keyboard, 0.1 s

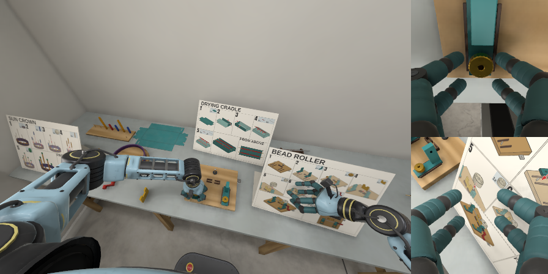R 340 550 223, -46 67 59, 79 0 61, 38, tips 18 -27 131, 19 27 131, -19 27 131, -19 -27 131. L -50 688 271, 0 100 1, 98 0 -20, 34, tips 18 25 131, 19 -25 131, -19 -24 131, -19 24 131. Base. Camera 732, 0 74 68, 100 0 0

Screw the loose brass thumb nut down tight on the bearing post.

R> x1 L> a3 f1 s2
